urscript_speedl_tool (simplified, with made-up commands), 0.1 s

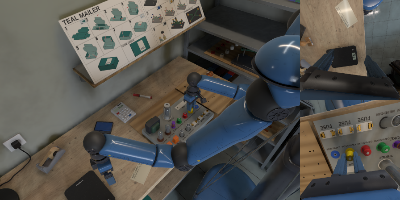R 180 973 837, 0 100 0, -72 0 -70, 23. L -231 835 387, 0 100 0, 40 0 -92, 94. Base. Camera 1880, -5 73 68, 100 7 0

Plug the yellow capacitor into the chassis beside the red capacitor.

right: speedl(in_tool([0.000, -0.003, 0.038, 0.00, 0.00, 0.00]), a=5)
right: rq_move(255)
left: speedl(in_tool([0.000, 0.000, 0.000, 0.00, 0.00, 0.00]), a=5)
left: rq_move(0)
set_base([0.000, 0.000, 0.00])
